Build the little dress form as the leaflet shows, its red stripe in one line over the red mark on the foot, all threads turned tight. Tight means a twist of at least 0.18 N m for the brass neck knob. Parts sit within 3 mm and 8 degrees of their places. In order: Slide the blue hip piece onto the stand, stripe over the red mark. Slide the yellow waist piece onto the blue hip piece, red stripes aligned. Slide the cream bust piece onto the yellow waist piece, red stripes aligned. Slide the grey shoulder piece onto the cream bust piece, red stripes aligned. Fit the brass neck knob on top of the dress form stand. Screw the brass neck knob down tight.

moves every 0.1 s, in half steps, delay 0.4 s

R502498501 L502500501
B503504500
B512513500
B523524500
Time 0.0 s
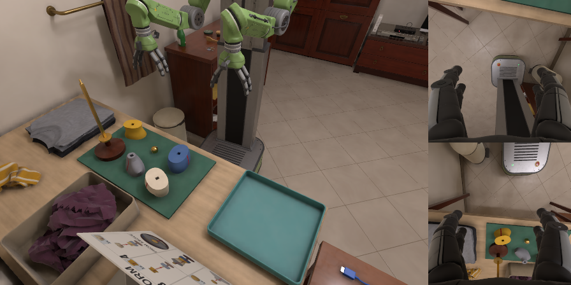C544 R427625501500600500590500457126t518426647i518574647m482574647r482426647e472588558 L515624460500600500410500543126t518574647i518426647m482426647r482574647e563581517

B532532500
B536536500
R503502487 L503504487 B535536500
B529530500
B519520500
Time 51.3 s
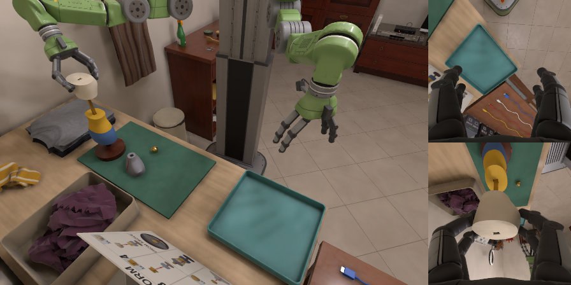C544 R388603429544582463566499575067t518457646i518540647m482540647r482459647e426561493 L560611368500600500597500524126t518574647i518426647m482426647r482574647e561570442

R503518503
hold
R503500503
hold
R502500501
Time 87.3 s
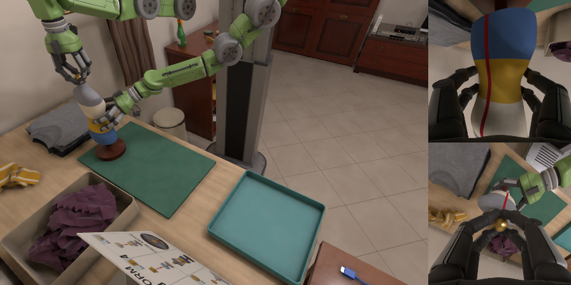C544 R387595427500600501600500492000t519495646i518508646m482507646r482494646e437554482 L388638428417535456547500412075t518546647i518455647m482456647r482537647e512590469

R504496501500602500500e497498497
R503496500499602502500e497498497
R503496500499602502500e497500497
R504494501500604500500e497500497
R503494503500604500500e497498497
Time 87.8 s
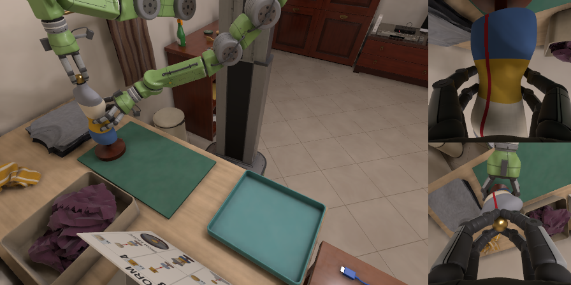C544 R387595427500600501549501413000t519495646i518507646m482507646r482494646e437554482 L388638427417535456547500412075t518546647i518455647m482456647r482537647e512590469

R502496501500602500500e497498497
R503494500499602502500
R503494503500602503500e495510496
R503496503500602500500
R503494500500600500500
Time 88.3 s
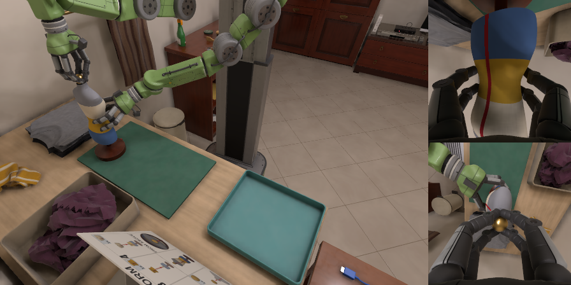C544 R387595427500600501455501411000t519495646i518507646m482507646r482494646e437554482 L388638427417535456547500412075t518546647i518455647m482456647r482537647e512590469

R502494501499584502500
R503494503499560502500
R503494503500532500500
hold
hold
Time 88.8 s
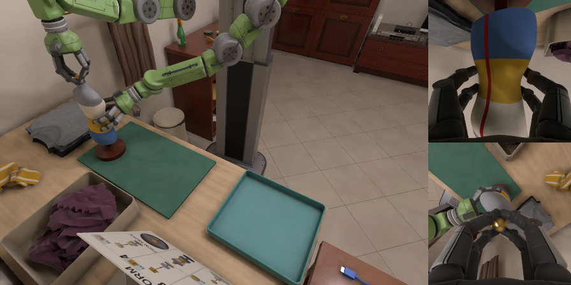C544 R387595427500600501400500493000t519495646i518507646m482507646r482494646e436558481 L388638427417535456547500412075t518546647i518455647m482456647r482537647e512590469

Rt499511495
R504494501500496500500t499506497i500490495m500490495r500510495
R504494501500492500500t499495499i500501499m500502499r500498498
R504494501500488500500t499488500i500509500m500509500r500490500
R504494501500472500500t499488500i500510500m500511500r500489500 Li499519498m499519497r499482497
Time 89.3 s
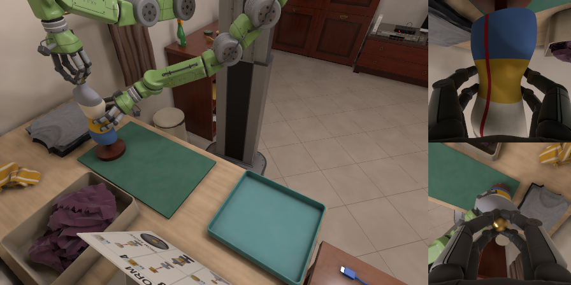C544 R387595427500600500401500514000t519495646i518507646m482507646r482494646e436559481 L388638427417535456547500412075t518546647i518455647m482456647r482537647e512590469

R504496501500452500500t499490501i500510501m500510501r500490501
R503500503500426500500t500497501i500505501r500495501
R503500503500406500500i500501500m500501500r500499500e505478504
R504498501500398500500t500501500i500499500m500499500r500501500
R504498501500398500500
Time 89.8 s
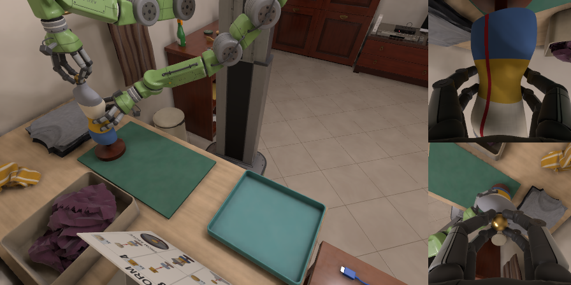C544 R387595427500600500400500502013t519485646i518514646m482514646r482486646e436558481 L388638428417535456547500412075t518546647i518455647m482456647r482537647e512590469

R504498501500398500500
R503498500500396500500
R502498501500396500500
R503498503500398500500
R504498501500398500500e498496499
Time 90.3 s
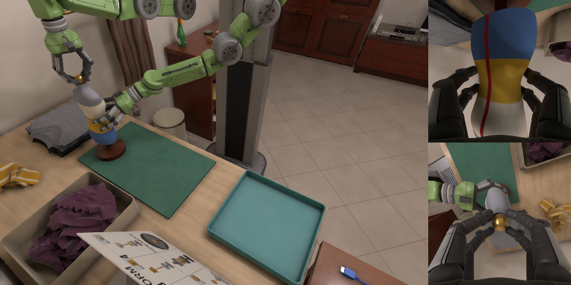C544 R387595427500600500440500420020t518482647i518518646m482518646r482482647e438552482 L388638427417535456547500412075t518546647i518455647m482456647r482537647e511589469

R504498501500396500500
R504498501500398500500e497500497
R502498501500398500500e495504496
R502498501500396500500e495504496
R503498503500396500500e497502497
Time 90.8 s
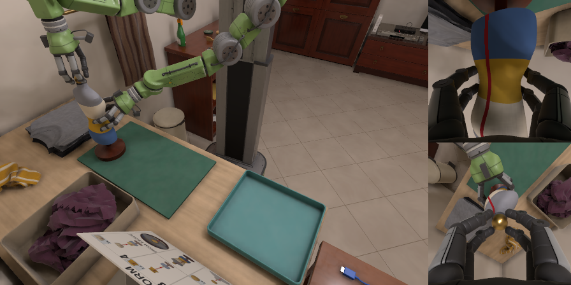C544 R387595427500600500525500403020t518482647i518518646m482518646r482482647e438549483 L388638428417535456547500412075t518546647i518455647m482456647r482537647e511589469

R504498501500398500500e497500497
R504498501500396500500e497500497
R504498501500396500500
R503498503500396500500e498498499
R503498500500398500500e497504497
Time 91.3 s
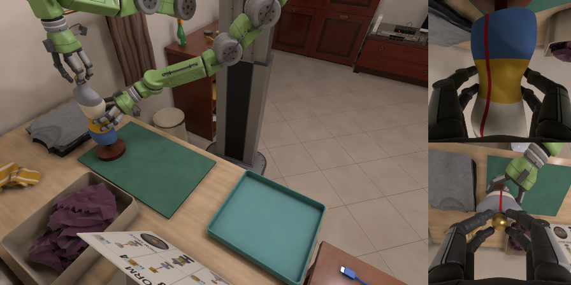C544 R387595427500600500594500467020t518482647i518518646m482518646r482482647e438550483 L388638428417535456547500412075t518546647i518455647m482456647r482537647e512590469

R503498500500398500500e497506497
R503498503500396500500e498504499
R503498503500396500500
R504498501500396500500e498498499
R504498501500398500500e497504497
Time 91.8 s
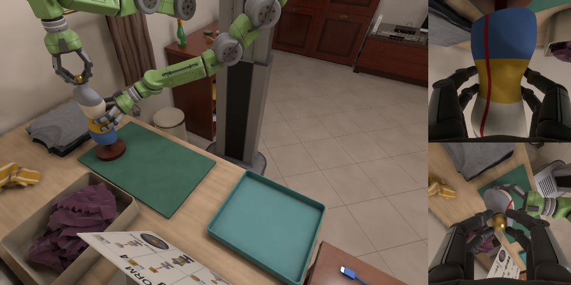C544 R387595427500600500580500560020t518482647i518518646m482518646r482482647e438549483 L388638428417535456547500412075t518546647i518455647m482456647r482537647e512590469

R503498500500398500500e498504499
R502498501500396500500e498500499
R503498503500396500500e498502499
R503498503500400500500
R504498501500418500500
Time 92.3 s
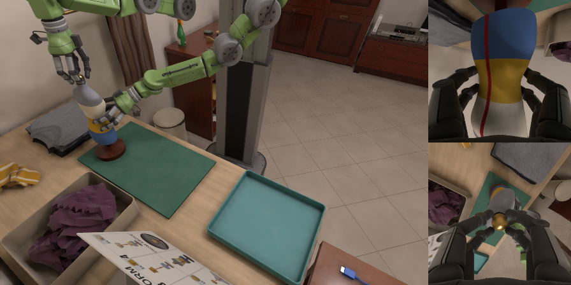C544 R387595427500600501494499600020t518482647i518518646m482518646r482482647e438550483 L388638428417535456547500412075t518546647i518455647m482456647r482537647e512590469

R503498500500440500500e497502497
R502498501500466500500
Li499519498m499519497r499482497
Li499519498m499519497r499482497
R504498501 Li499519498m499519497r499482497
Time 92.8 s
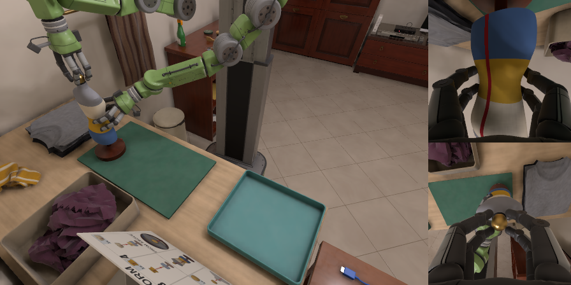C544 R387595427500600501417499556020t518482647i518518646m482518646r482482647e438548483 L388638428417535456547500412075t518546647i518455647m482456647r482537647e512590469

Li499519498m499519497r499482497
Li499519498m499519497r499482497
R504498501 Li499519498m499519497r499482497
Li499519498m499519498r499482497
Li499519498m499519498r499482497
Li499519498m499519497r499482497
Li499519498m499519497r499482497
Li499519498m499519497r499482497
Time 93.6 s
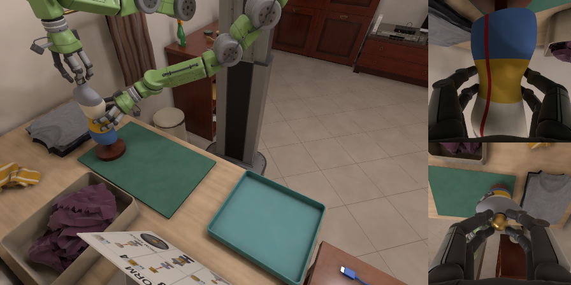C544 R387595427500600501410499543020t518482647i518518646m482518646r482482647e438549483 L388638428417535456547500412075t518546647i518455647m482456646r482537647e512591469

Li499519498m499519498r499482497
Rt500505500i500495500m500496500r500505500 Li499519498m499519498r499482497
R504498501500502500500 Li499519498m499519498r499482497
R504498501500504500500t500505500i500495500m500495500r500505500 Li499519498m499519497r499482497
R503498503500506500500t500505500i500495500m500495500r500505500 Li499519498m499519497r499482497
R503498503500506500500t500505500i500495500m500495500r500505500 Li499519498m499519497r499482497
R504498501500508500500t500501500i500500499m500495500r500505500 Li499519498m499519498r499482497
R504498501500510500500i500501500m500495500r500506500 Li499519498m499519498r499482497
R502498501499514502500m500494499r500506499 Li499519498m499519498r499482497
R502498501499526502500t500503499i500498499m500497499r500503499 Li499519498m499519497r499482497
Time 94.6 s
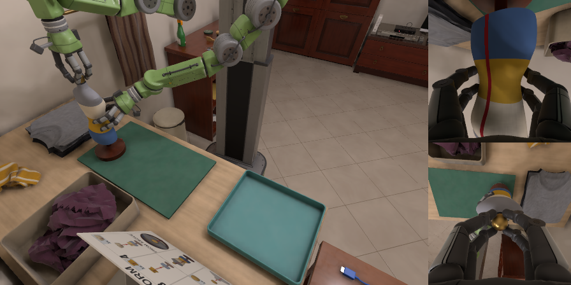C544 R388595427500600501412500547007t518489647i518512647m482512647r482489647e438549483 L388638428417535456547500412075t518546647i518455647m482456646r482537647e512591469

R503498503500542500500t500507497i500492497m500492496r500508496 Li499519498m499519497r499482497
R503498500500562500500t500511495i500487494m500487493r500513493 Li499519498m499519497r499482497
R503498500500584500500t500509496i500488495m500488494 Li499519498m499519498r499482497
R504496501500598500500m500489495r500510495 Li499519498m499519498r499482497
R503496503500602500500t499508497i500488496m500488495r500511495e497502497 Li499519498m499519498r499482497
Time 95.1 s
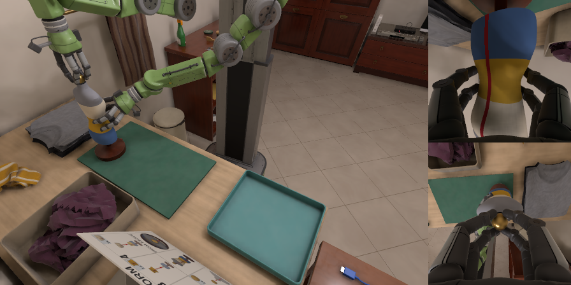C544 R388595427500600500424500565006t519490647i518512646m482509647r482493647e438551483 L388638428417535456547500412075t518546647i518455647m482456646r482537647e512591469

R503496503500602503500t499510496i500487495m500486494r500513494e498494499 Lt501487499i498519498m499519497r499482497
R504496501502602501500i500486494m500485493r500515493 Li498519498m499519497r499482497
R504496501500602500500t499511495e495500496 Li498519498m498519497r499482497
R502496501499602502500e498494499 Li498519498m499519498r499482497
R503496503499602502500r500514493e498496499 Li499519498m499519498r499482497
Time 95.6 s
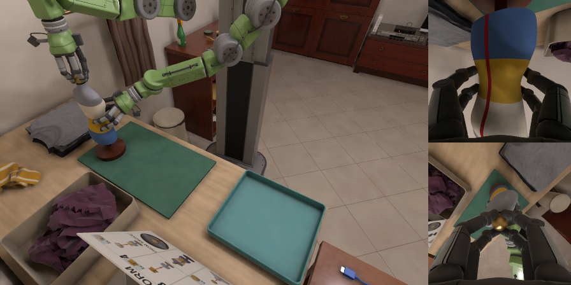C544 R388595427500600500503500600002t519491646i518510646m482507646r482494646e438553483 L388638427417535456547500412075t518546647i518455647m482456646r482537647e512590469

R504494501500602500500 Li499519498m499519498r499482497
R504496501500602500500e495498496 Li499519498m499519498r499482497
R504496501500602500500e498492499 Li499519498m499519498r499482497
R504496501500602500500 Li499519498m499519498r499482497
R504494501500602500500e497500497 Li499519498m499519498r499482497
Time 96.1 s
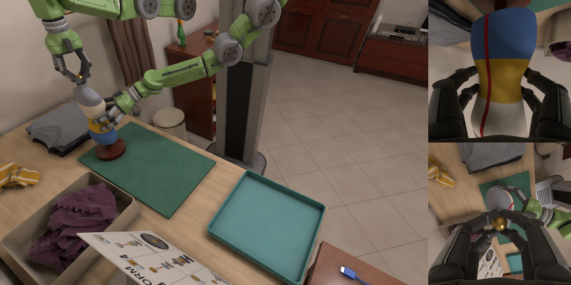C544 R388595427500600500578500562002t519492646i518509646m482506646r482494646e438553483 L388638428417535456547500412075t519546647i518455647m482456646r482537647e512590469

R504494501500602500500e498494499 Li499519498m499519497r499482496
R504496501500602500500e498498499 Li499519498m499519497r499482496
R504494501500602500500e497500497 Li499519498m499519498r499482497
R504494501502602501500m500485492e497498497 Li499519498m499519498r499482497
R504494501502602501500e498496499 Li499519498m499519498r499482497
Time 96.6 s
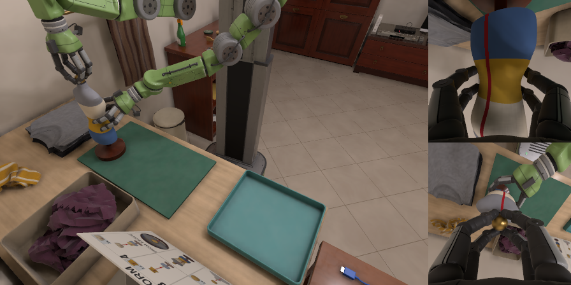C544 R387595427500600500595500470002t519492646i518509646m482506646r482494646e437554482 L388638428417535456547500412075t519546647i518455647m482456646r482537647e512590469

R504494501499602502500e498500499 Li499519498m499519497r499482496
R504494501499602502500e498498499 Li499519498m499519497r499482496
R504494501500602500500e497496497 Li499519498m499519498r499482497
R504494501500602500500e497498497
R504494501499604502500e498498499
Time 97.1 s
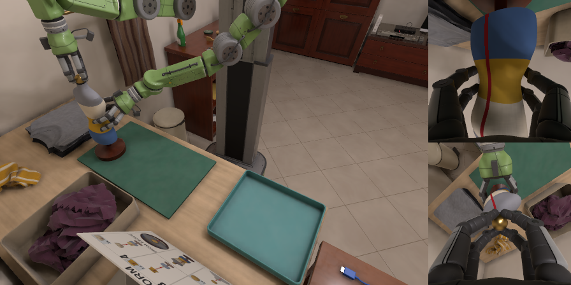C544 R387595427500600501529501404002t519492646i518509646m482506646r482494646e437554482 L388638428417535456547500412075t519546646i518455646m482456646r482537647e512590469

R504494501499604502500e498498499
R504494501500602500500
R504494501500602500500e494508495
R503494500499602502500
R504494501500592503500
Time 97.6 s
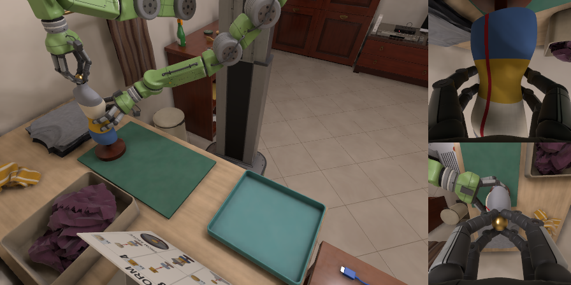C544 R387595427500600500437500422002t519492646i518509646m482506646r482494646e438554482 L388638427417535456547500412075t519546646i518455646m482456646r482537647e512590469

R504494501502572501500m500484491r501513494
R503494500500546500500
R503494500500520500500t499507497i501491496m500489494r501508497
Rt499508496i501490495m500487493r501510495
Rt499509495i501488494m500485492r501512494
